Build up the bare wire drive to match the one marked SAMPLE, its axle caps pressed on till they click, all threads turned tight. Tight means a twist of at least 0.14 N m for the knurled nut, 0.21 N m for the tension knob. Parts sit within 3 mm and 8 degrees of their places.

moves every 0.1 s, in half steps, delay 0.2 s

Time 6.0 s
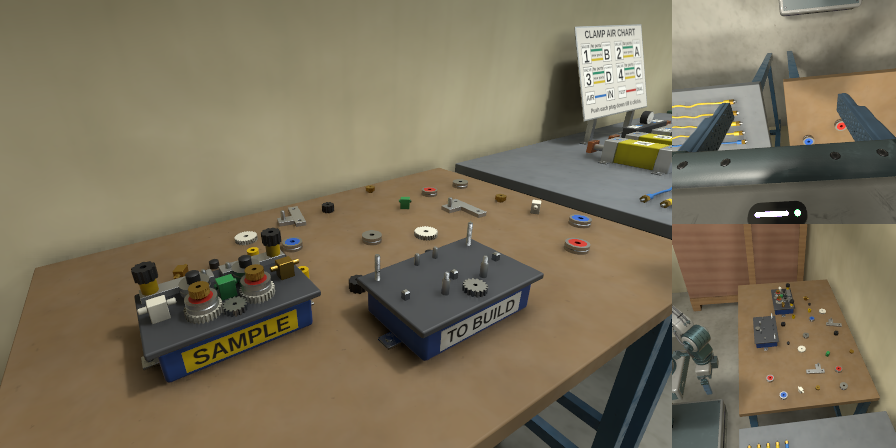C524 R673516376500600501413500451110e666422296

hold
R482504506
R456512516500502500500
R428520526501504503500
R410526534503506503460
R400526536504506502460
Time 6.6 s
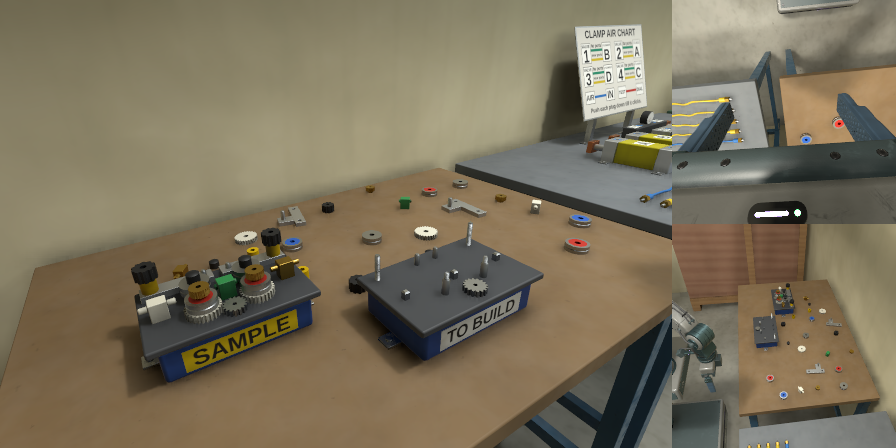C524 R666518379500600501412500452110e663422299

R396526536504506502479
R396528536504506502500
R398528535503506503500
R398528537504506502500
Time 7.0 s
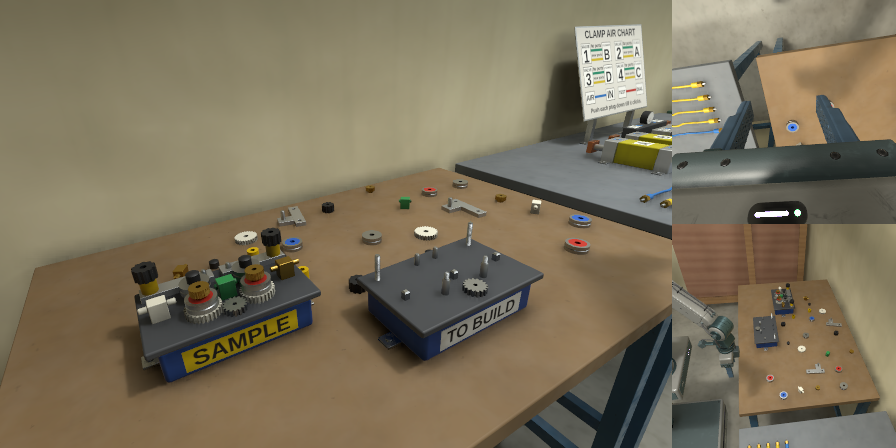C524 R645524387499600503410500456060e654424307

R398528537506506502500
R398528537506504502500
R399526538505504504500
R398528537503506503500
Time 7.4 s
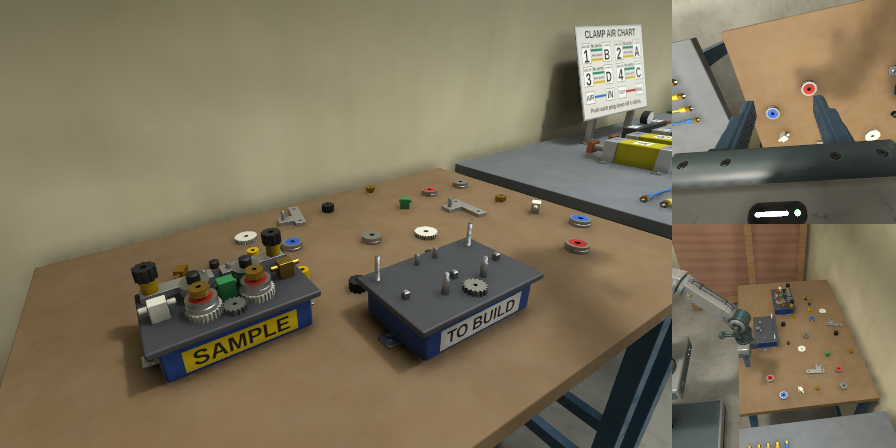C524 R624529395498600506409500459060e643429316

R398528537504506502500
R398528537504506502500
R398528537504506502500
R398528537506506502500e434548528
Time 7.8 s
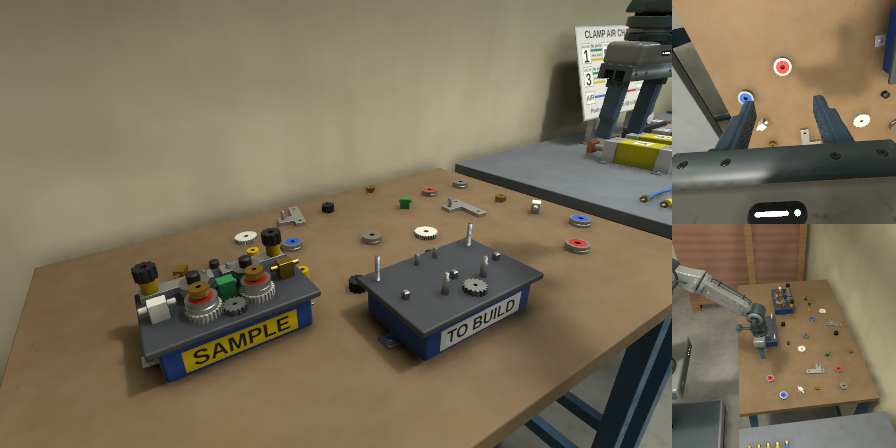C524 R603535403497600508407500463060e631436324

R398528537506506502500e434552527
R398526537506506502500e438556528
R399528538504506502500e441562532
R399528538504506502500e443566532
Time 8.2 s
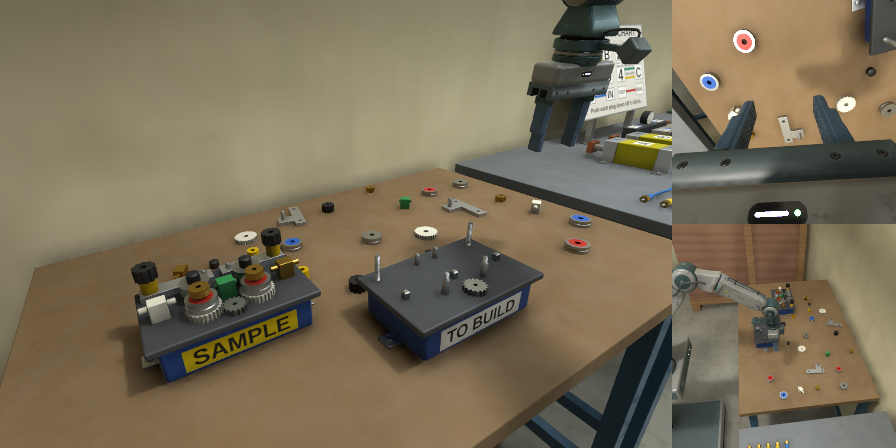C524 R582541411497599511406500467060e617447330

R398528537506504502500e445574533
R398528537506504502500e447580532
R399528538504506502500e450592535
R401528539504506502500e455602540
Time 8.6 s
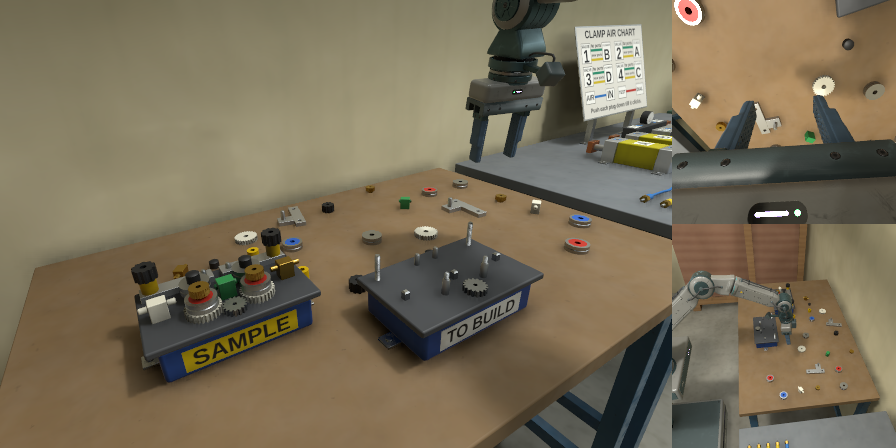C524 R562546418496599514404501471060e606462337

R404530538505506504500e461616546
R425530529
R456530516
R483520508502502501500
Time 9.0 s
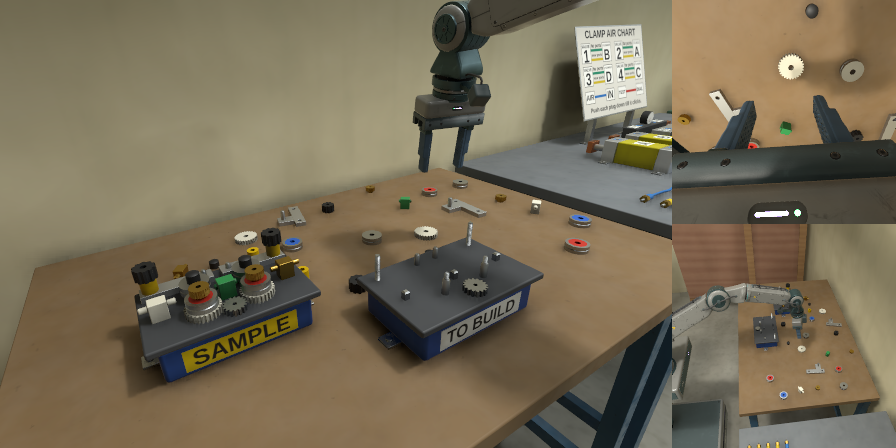C524 R543553425496599516403500474060e598484346

hold
R499502502
hold
hold
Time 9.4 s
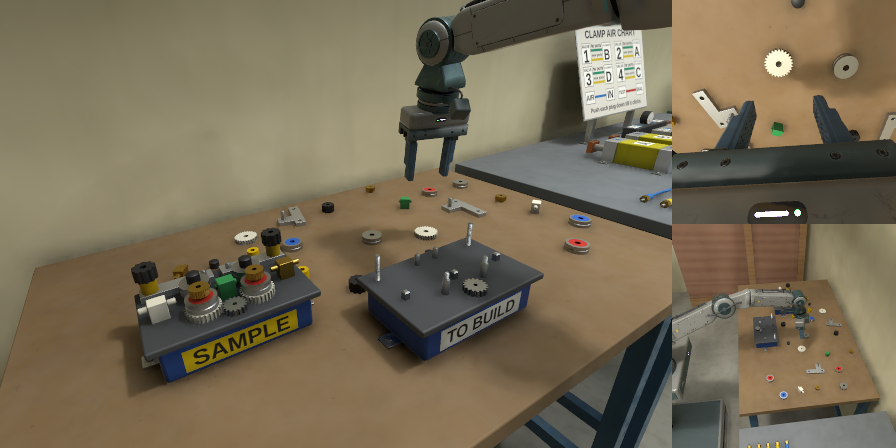C524 R541555426496598517403500475060e597489348

R502512501
R504536502
R504562502
R505582504
R505588504
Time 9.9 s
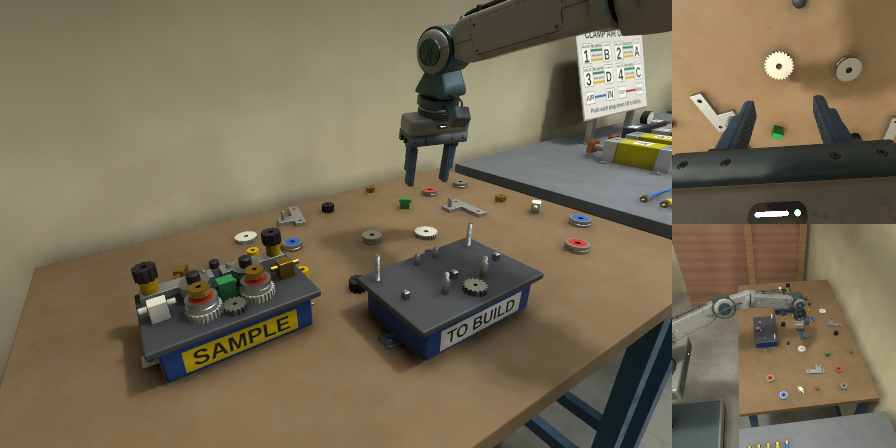C524 R541562427496598517403500475060e597491348

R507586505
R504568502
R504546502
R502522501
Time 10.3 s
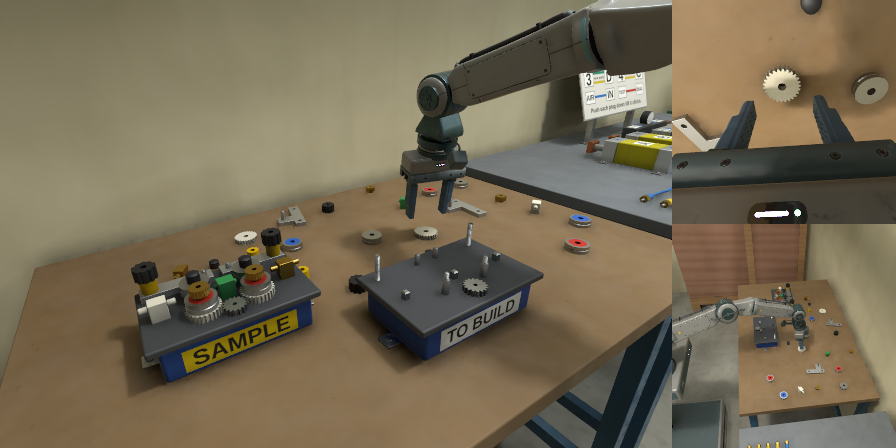C524 R542579427496599517403500475060e596499349

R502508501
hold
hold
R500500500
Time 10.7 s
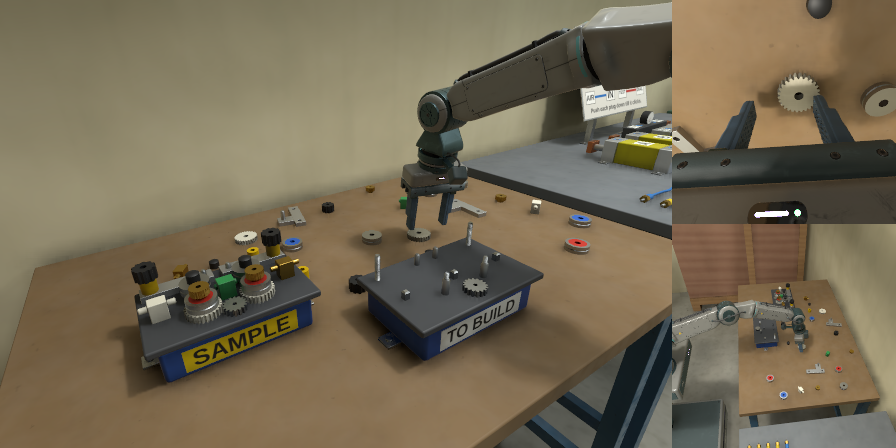C524 R542582427496598517403500475060e596500350

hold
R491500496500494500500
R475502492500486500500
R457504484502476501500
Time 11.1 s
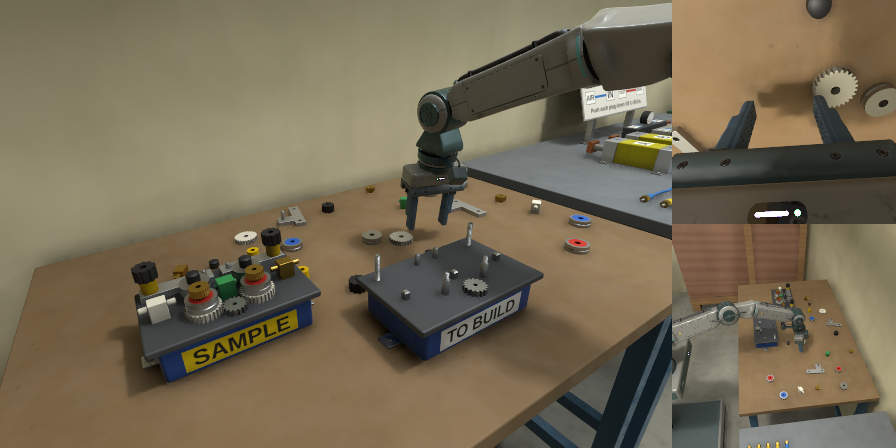C524 R542582427495598517403500474060e596501350

R446504479502470501500
R446502479500470500500
R459502485500478500500
R477504493500486500500
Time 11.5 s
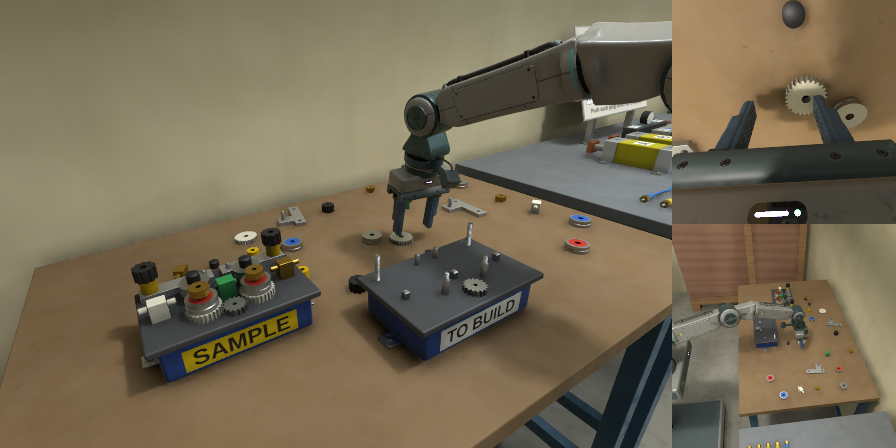C524 R532582424492598516410500456060e595509350

R489500495
hold
hold
hold
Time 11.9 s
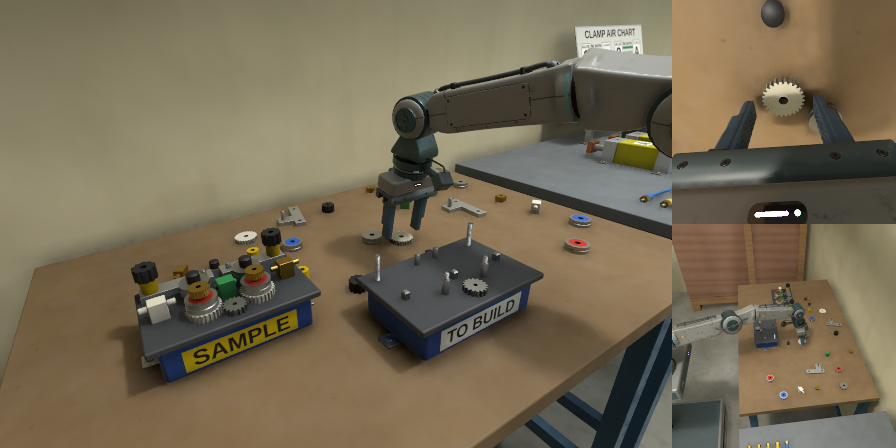C524 R529583423492598516413500451060e595515351

R500514500
R500526500500500500460
R502524501500500500460
R502508501500500500460
R503506499500500500490
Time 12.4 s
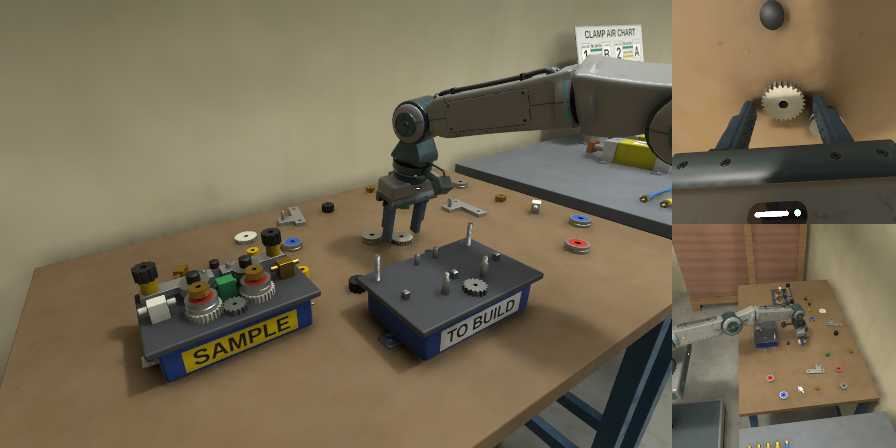C524 R529586423491598516413500451045e595518351

R500506500500500500490
R500506500500500500490
hold
hold
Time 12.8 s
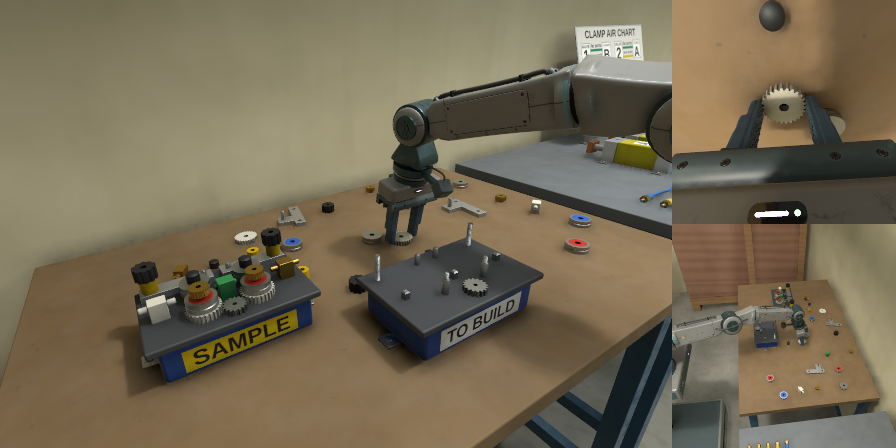C524 R529586423491598516413501451045e595517351

hold
hold
R500506500500500500510
R500506500500500500509
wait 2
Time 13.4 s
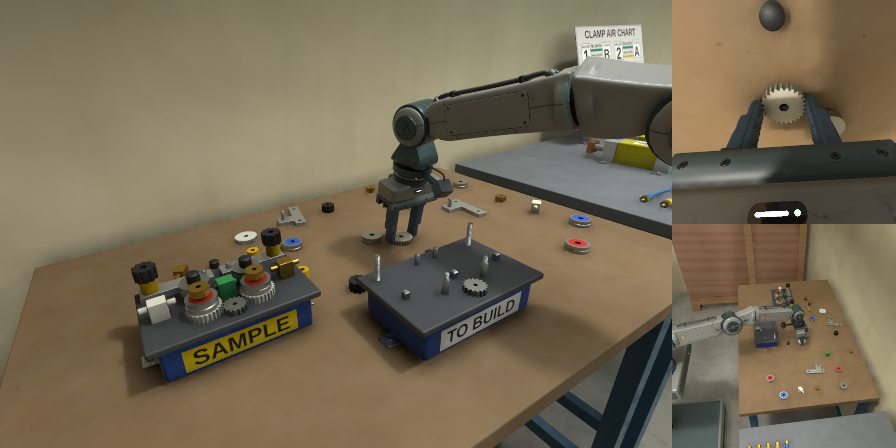C524 R529586422491598516413501451055e595517351

R500498500500500500460
R500500500500500500460
R502500501500500500490
R502500501500500500490
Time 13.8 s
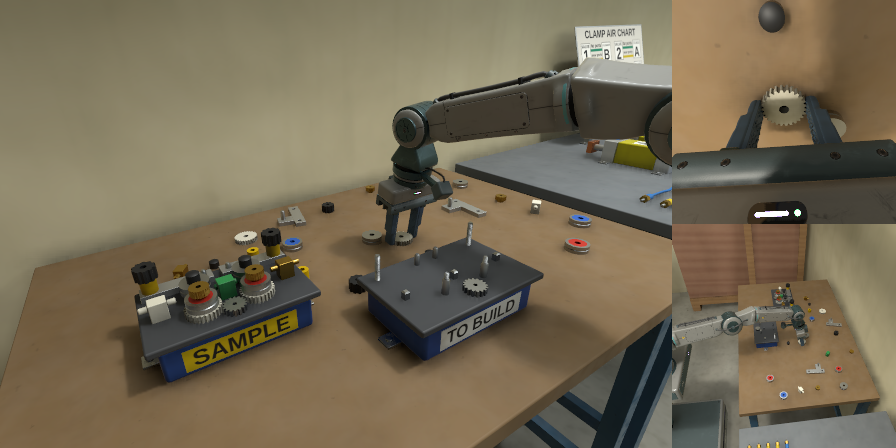C524 R529586422491598516413501451045e595517351

R500500500500500500490
hold
hold
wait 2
R502470494500502500500
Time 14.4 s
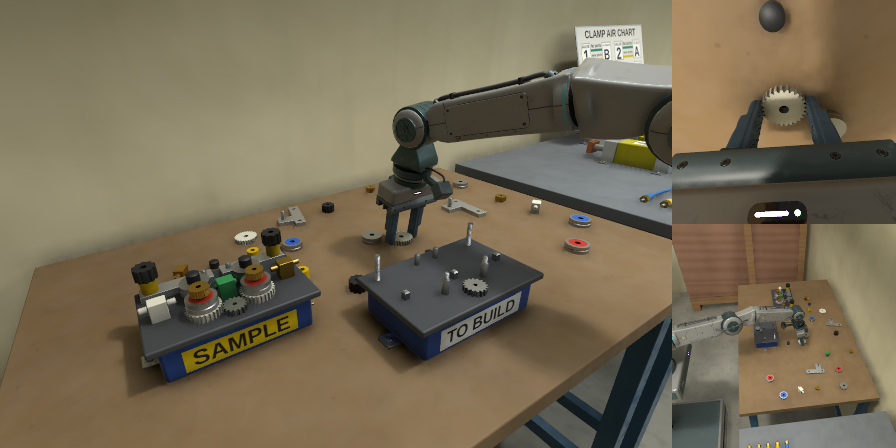C524 R529586423491598516413501451045e595517351

R505444487500508500500
R510428465500518500500
R520440448498526499500
R523442436500532500500
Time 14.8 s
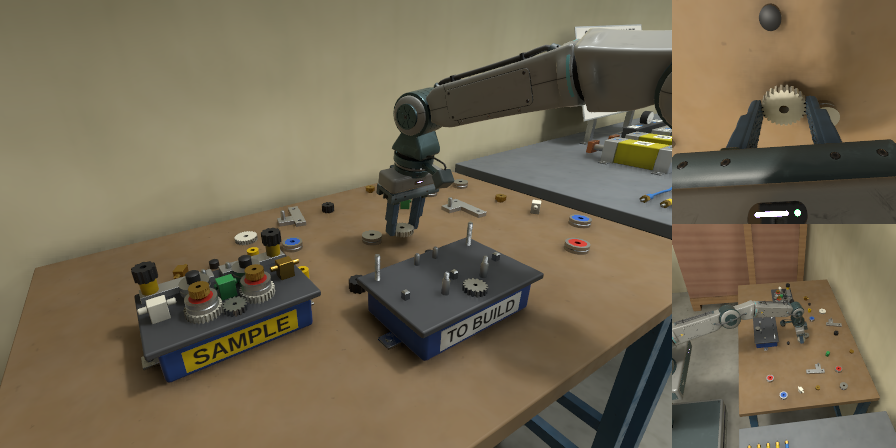C524 R530578420492598517410500456045e593502346

R529436421500540500500e486384416
R533430407498548499500
R537430396498554499500
R541438393499556497500
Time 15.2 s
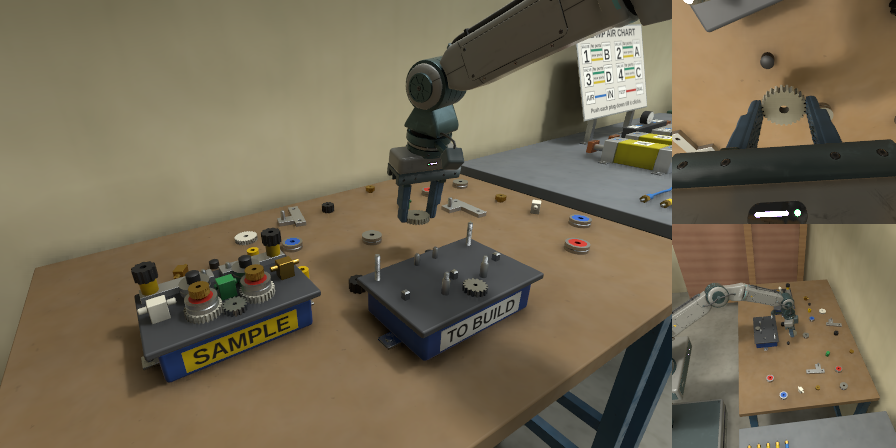C524 R535565404496598518402499482045e590477330

R541456387499558497500
R542474381499562497500
R541490383498562499500
R538500394498556499500
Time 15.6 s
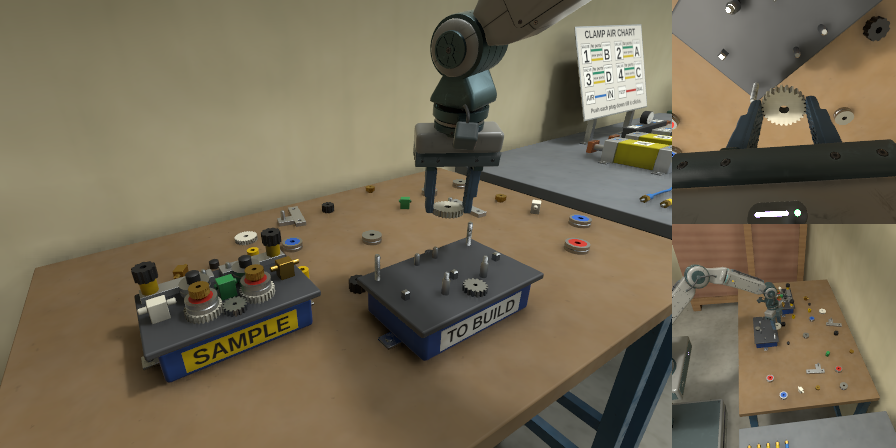C524 R543555381503598518403499522045e592460309

R526512428499538497500
R513520460501520498500
R504518486501508498500
hold
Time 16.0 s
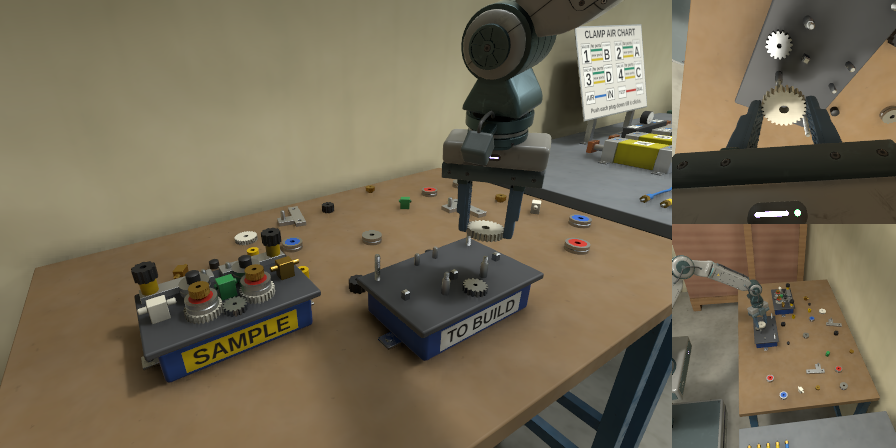C524 R548557366508598516413499549045e592456297

hold
hold
R500510500
R502518501
R502524501
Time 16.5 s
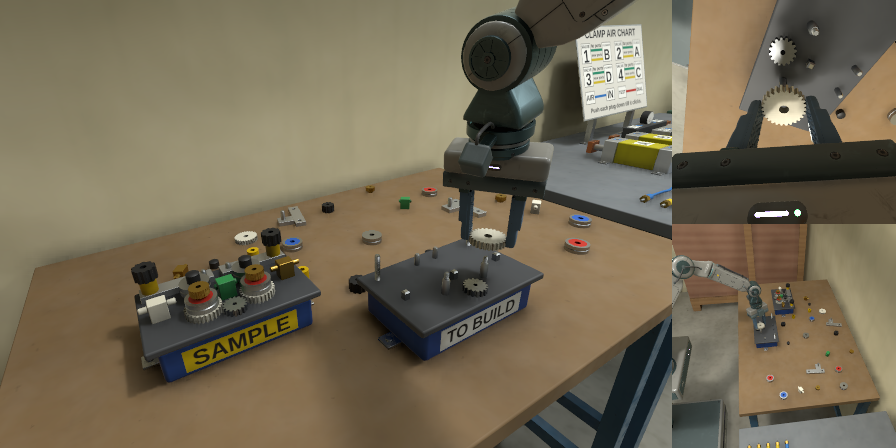C524 R548558365508598516413499550045e592457297

R502522501
R502522501
R502522501
R500528500
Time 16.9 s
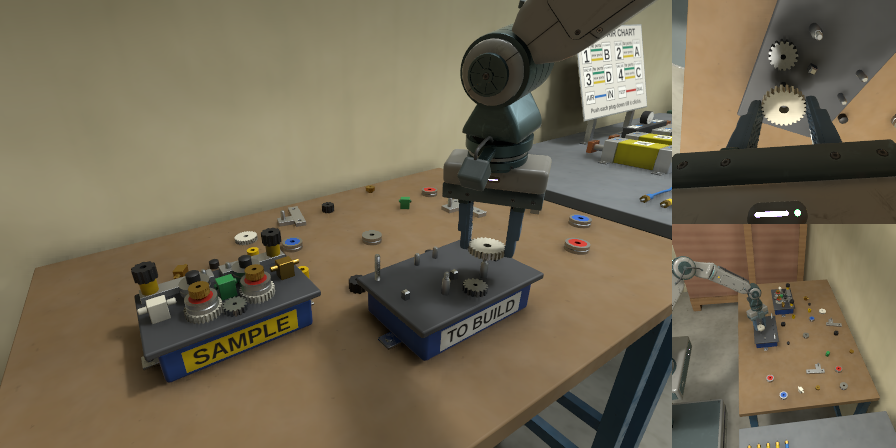C524 R548563365509598516413499550045e590459297

R500534500
R500534500
R500528500499500502500
R500514500
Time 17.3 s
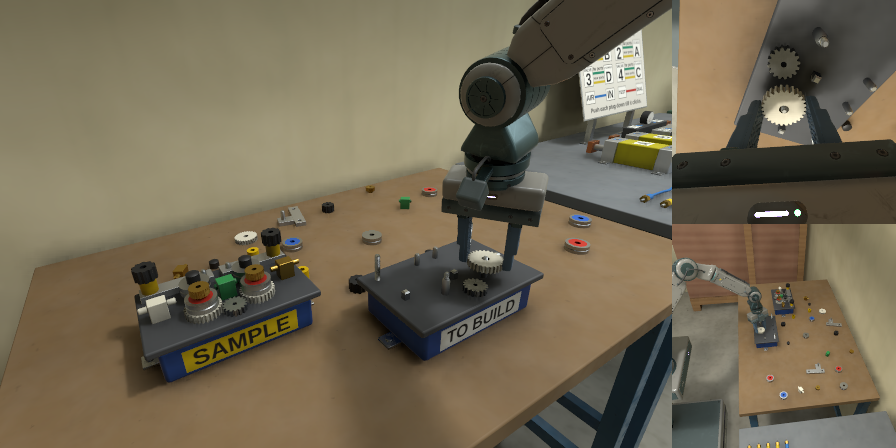C524 R548569365509598516413499550045e588462299

hold
R500502500
hold
R500502500500500500510
R500502500500500500507
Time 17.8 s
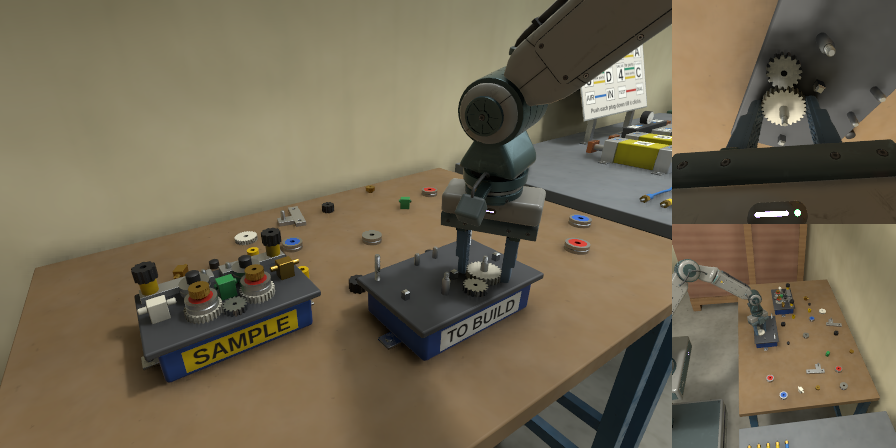C524 R548571365508598516413499550045e588462299

hold
hold
hold
hold
R505468504
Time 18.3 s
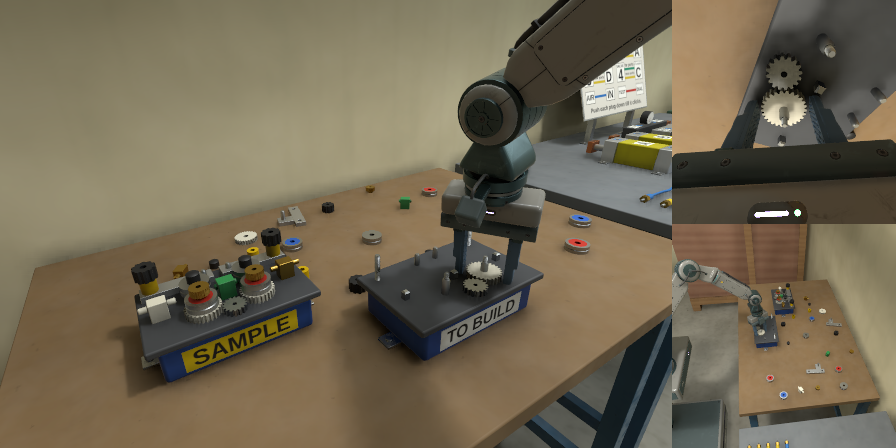C524 R548572365508598516413499550052e587463299

R515442511498500499500e522470494
R545442532497500503500e531462513
R575472553494500504500
R594494570492500503500
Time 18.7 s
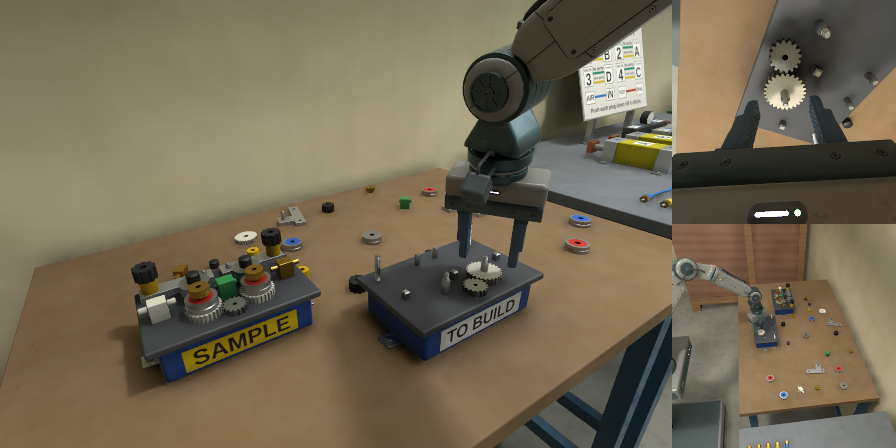C524 R552563368508599515413499549052e591458299

R596508571492500503500
R593520568492500503500
R593528568492500503500
R595532568492500503500
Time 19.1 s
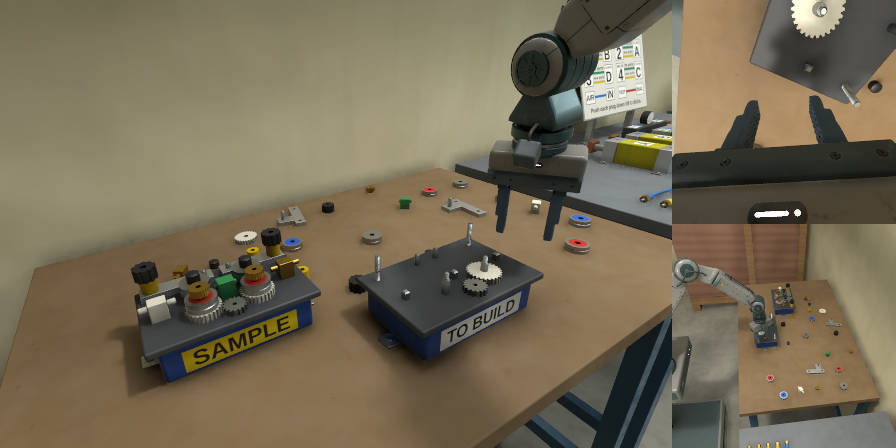C524 R571564381505599510413499550052e599453312

R593532568494500504500
R593534568494500504500
R593534568494500504500
R589538566494500504500
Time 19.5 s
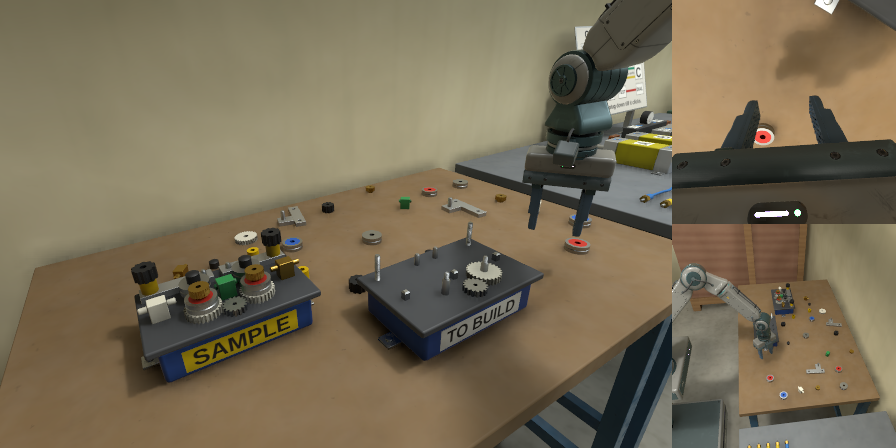C524 R590571395503600505413500549052e606454328

R582540558494500504500
R554540538
R523538516497500501500
R503524503
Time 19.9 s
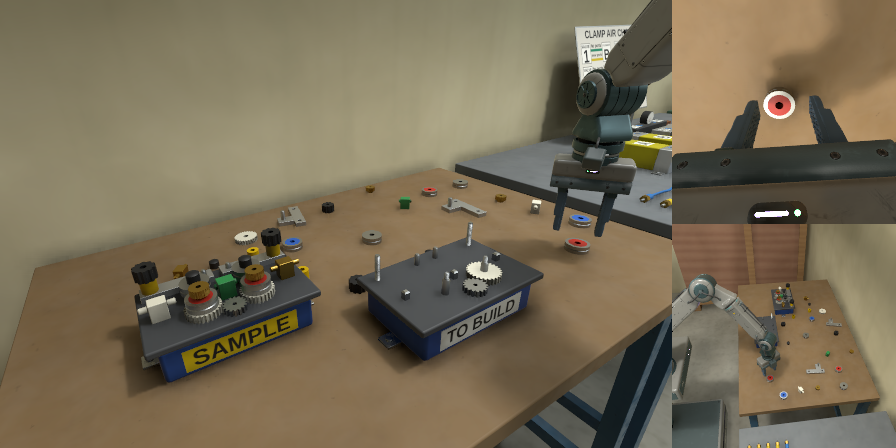C524 R607579406500600501413500550052e614459342

hold
R502500501
hold
R500502500
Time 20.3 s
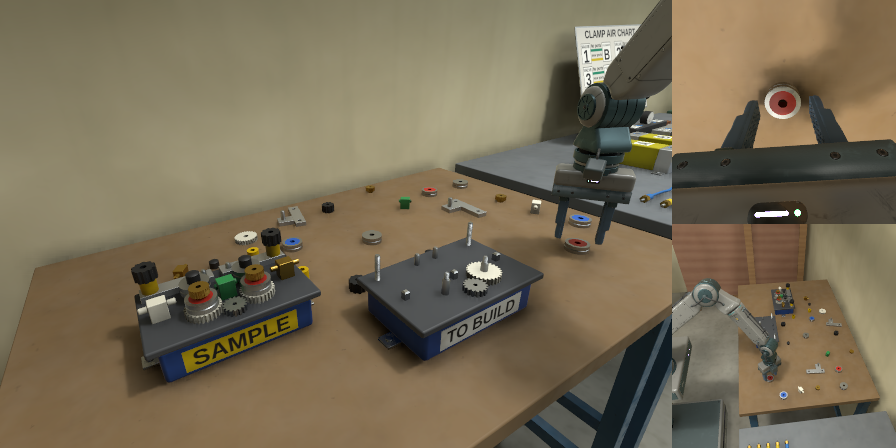C524 R607582407500600500413500549052e613461344

R500514500
R503526499
R503526499
R500514500
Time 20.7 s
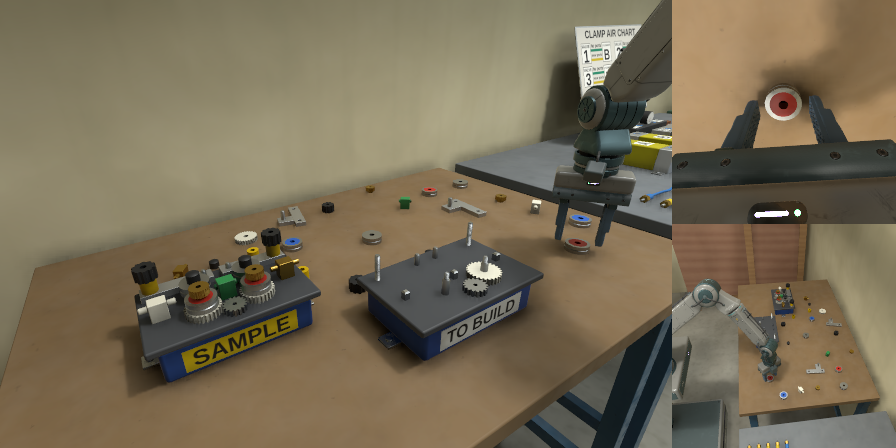C524 R607585407500600500413500549052e613463345

hold
hold
R500500500500500500460
R501500498500500500460
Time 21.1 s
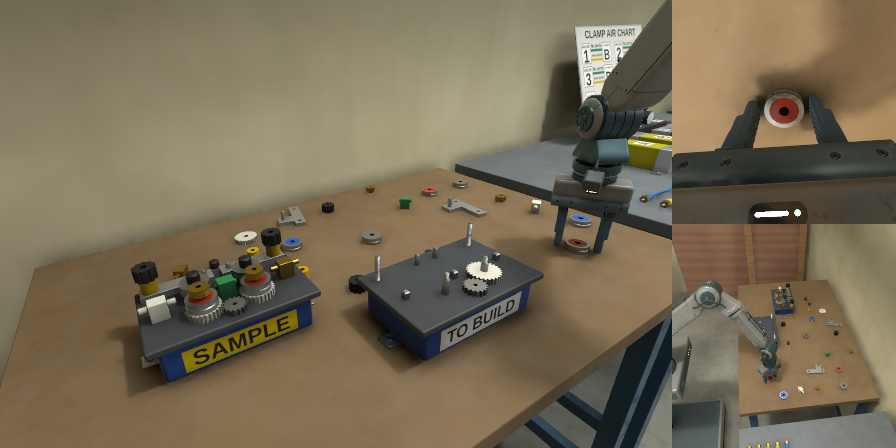C524 R607587407500600500413500549052e613464346

R501500498500500500461
hold
R500500500
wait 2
R490474493
R477450484
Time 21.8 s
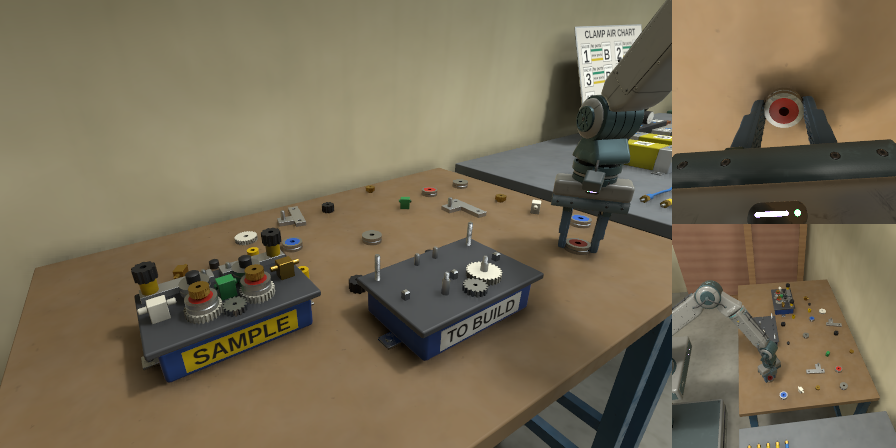C524 R607587407500600500413500549039e613464346

R450440464e480464444
R429450446
R412458437
R410460436
